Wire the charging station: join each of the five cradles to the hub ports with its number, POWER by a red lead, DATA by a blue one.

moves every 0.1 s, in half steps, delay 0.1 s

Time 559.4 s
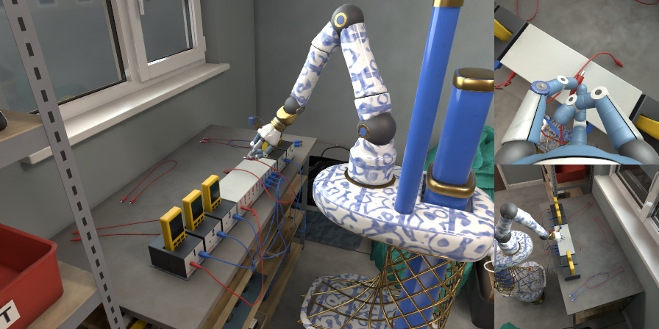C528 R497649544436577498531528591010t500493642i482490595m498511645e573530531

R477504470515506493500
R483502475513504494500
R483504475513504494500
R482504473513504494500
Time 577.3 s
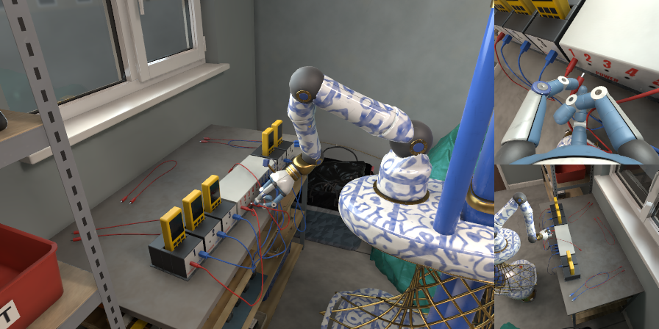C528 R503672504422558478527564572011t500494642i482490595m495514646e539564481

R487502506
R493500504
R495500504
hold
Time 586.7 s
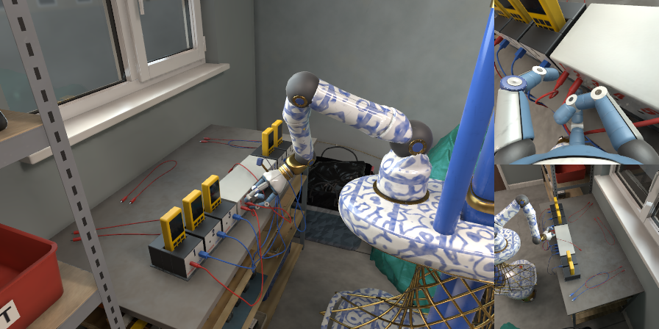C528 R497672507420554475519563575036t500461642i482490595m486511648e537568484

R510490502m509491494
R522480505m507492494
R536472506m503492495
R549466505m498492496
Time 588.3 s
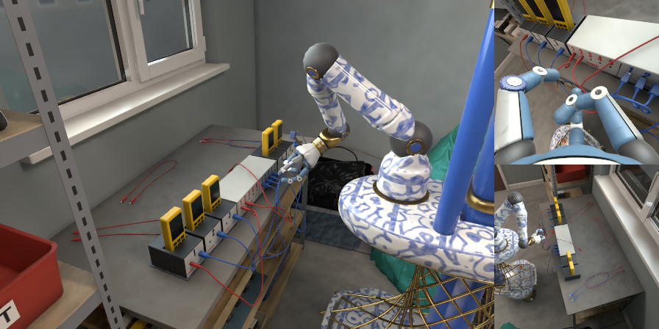C528 R526651513420554475519564575034t500463641i482490595m485508647e550551491

R473500545506482482500
R460498561510478468500e495500475
R453496572515478456500e487506464
R453494572520484446500e481514456
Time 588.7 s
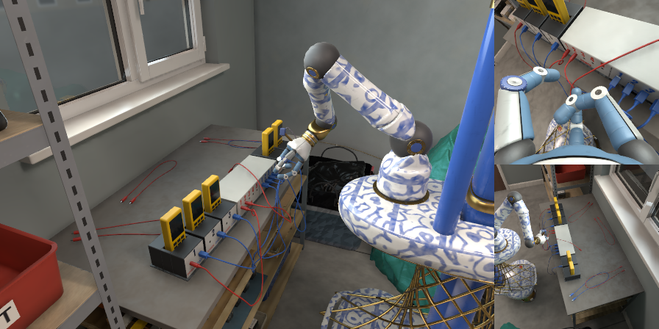C528 R520651524435569467519556580034t500463641i482490595m485508647e549551487

R458492565524490442500e474526454
R465494551521494451500e470534462
R474498538516498460500
R484500527511500470500
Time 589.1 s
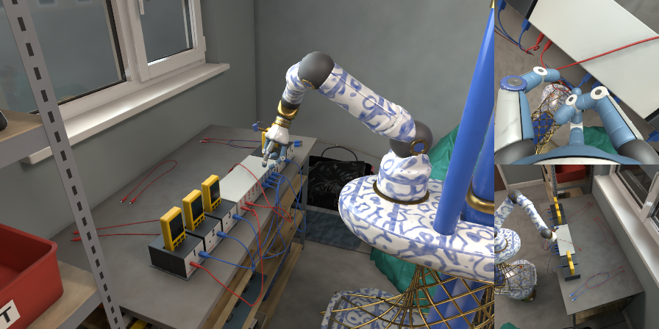C528 R513651537469592475530535589034t500463641i482490595m485508647e543558480

R489500518509502479500
R494500508505502490500
R497500503502500496500
hold
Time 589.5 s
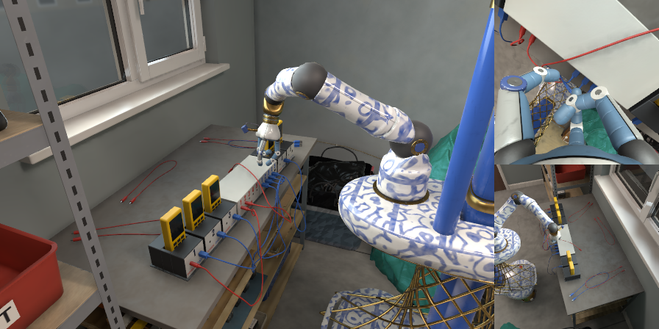C528 R511651541481596480535526590034t500463641i482490595m485508647e540561479

hold
hold
B504499500
B512496500
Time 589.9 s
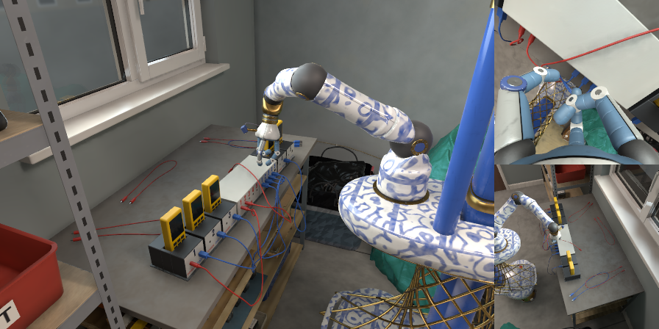C528 R511651541482596480535525590034t500463641i482490595m485508647e540562480

B520494500
B526492500
B532490500
B536488500
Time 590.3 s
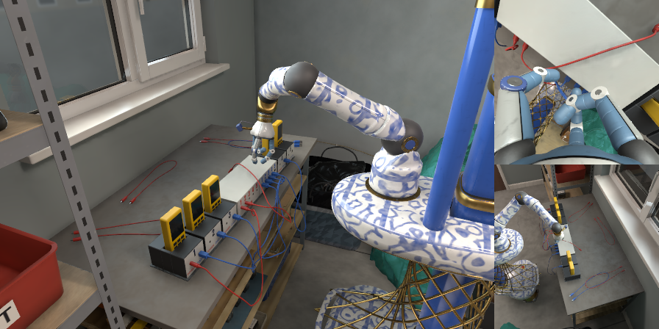C528 R504651547482596480535525590034t500463641i482490595m485508647e532562488

B539488500
B539488500
B538488500
B535489500
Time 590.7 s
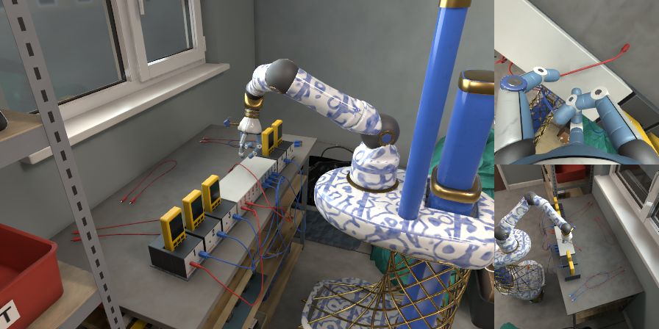C528 R492651560482596480535526590034t500463641i482490595m485508647e519562500

B530490500
B524492500
B517494500
B509497500
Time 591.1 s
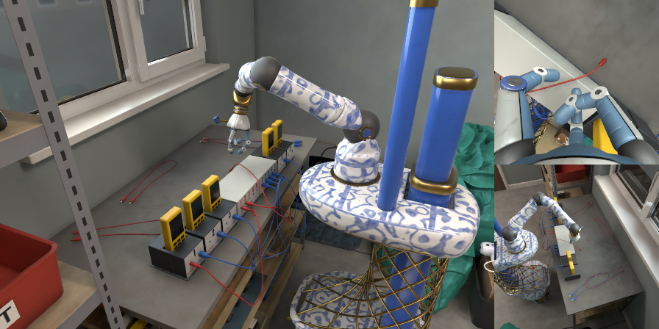C528 R483651569482596480535526590034t500463641i482490595m485508647e511562509

hold
hold
hold
hold
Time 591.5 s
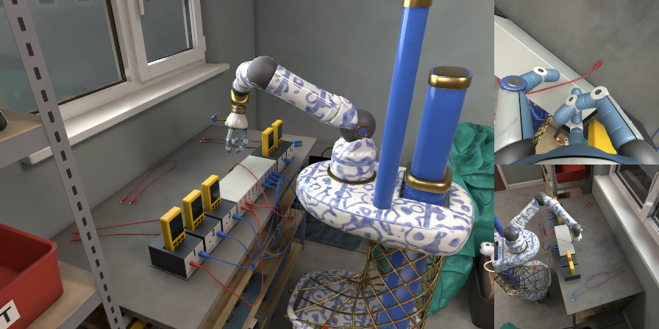C528 R482651570482596480535526590034t500463641i482490595m485508647e511562509

R492510512502502487500
R484522524506504474500
R474536538509506458500
R471542546511508448500
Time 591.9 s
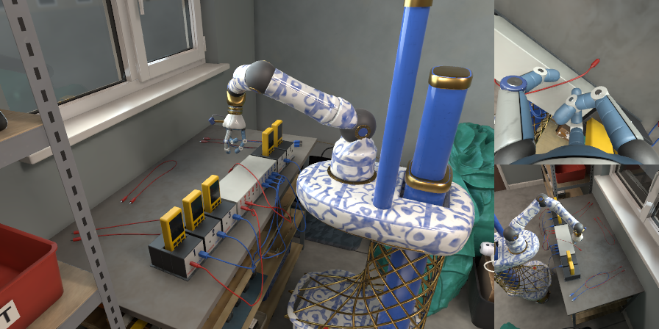C528 R480654574495598483540518590034t500463641i482490595m485508647e506571512

R473542545509508450500
R477536535507508459500
R484526527506506471500
R487518519506504479500
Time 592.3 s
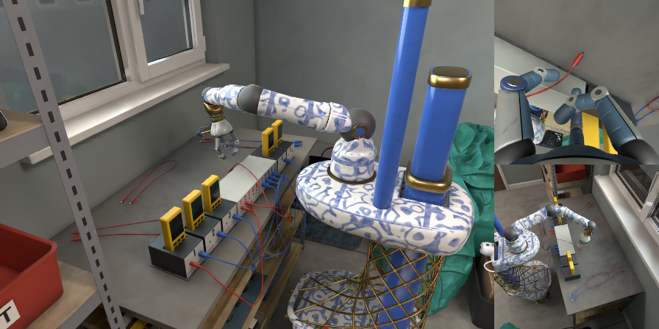C528 R475662583529595488548497588034t500463641i482490595m485508647e503591525

R494510508502502490500
hold
R500498500
R498498501500500500500
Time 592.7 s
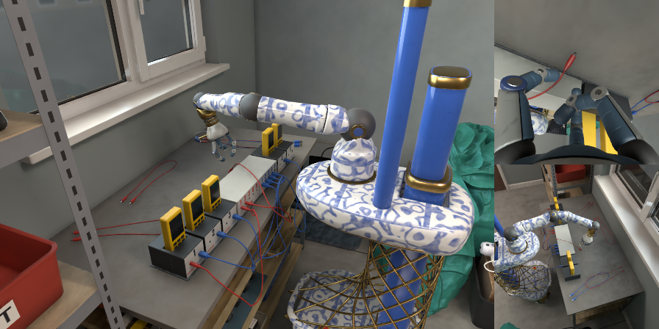C528 R475664585535593489549492587034t500463641i482490595m485508647e503594529

hold
hold
Rm510495499
Rm511494497
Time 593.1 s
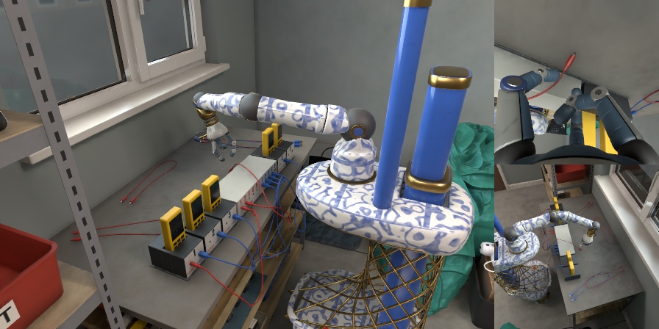C528 R474664585535593489549492587034t500463641i482490595m485508647e503595529

hold
Rm505497498
hold
hold
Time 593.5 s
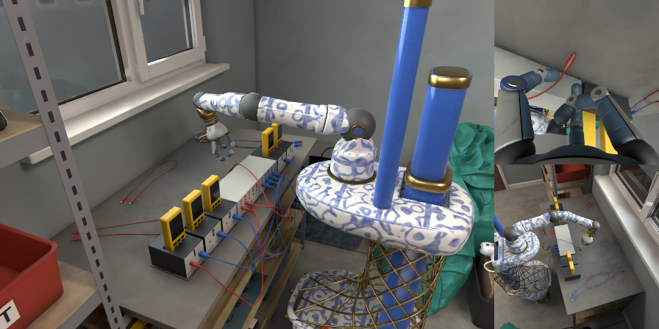C528 R474664585535593489549492587025t500463641i482490595m496502644e503595529

hold
hold
Rt500499500
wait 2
R502526499507504502500
R502552499515506503500e487524464
R505554496515506503500
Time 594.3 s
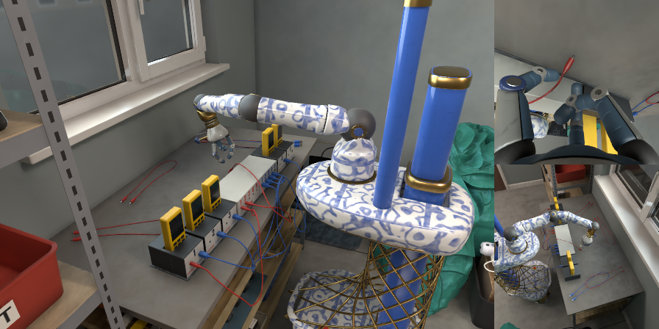C528 R474670585534594493551488585026t500462641i482490595m496502644e502597526

R509544495513504502500
R512532492508502501500
R512522490
R511514491
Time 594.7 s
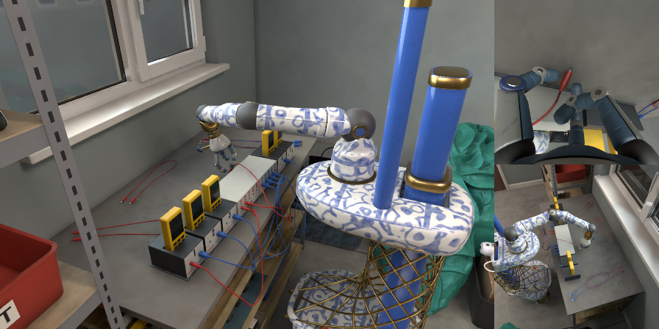C528 R477677583533594498553483583026t500462641i482490595m496502644e500599519

R508508493
R506506495
R505504496
hold
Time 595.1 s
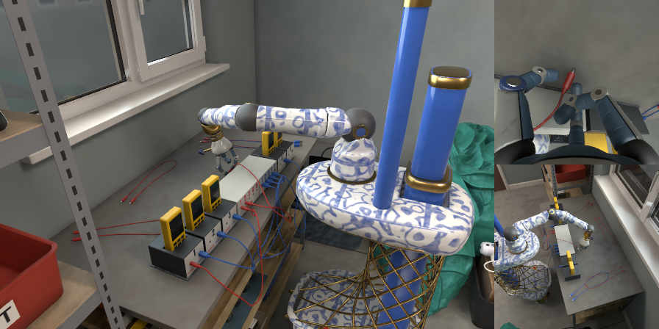C528 R478679582533594498553483583026t500462641i482490595m496502644e500599517

hold
hold
R503500500
hold
R502500499
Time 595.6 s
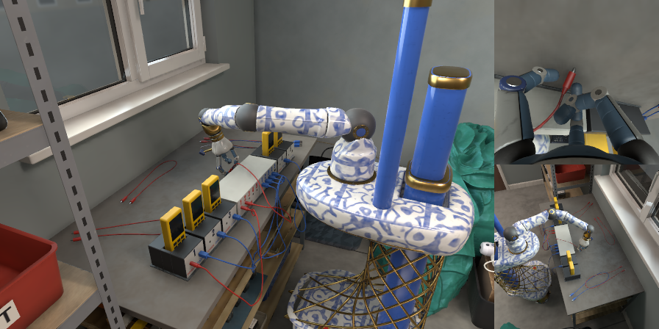C528 R478679582533594498553483583026t500462641i482490595m496502644e500599517

hold
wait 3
Rt500509499
Rt500517501
Rt500516502
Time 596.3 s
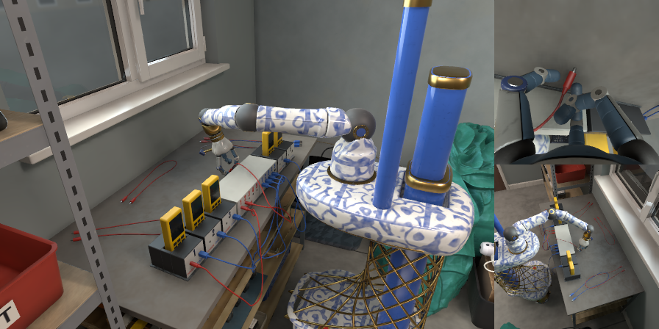C528 R478679582533594498553483583021t500470641i482490595m496502644e500599517

Rt500517500
Rt500519497
Rt500523492
Rt500525487m501493498
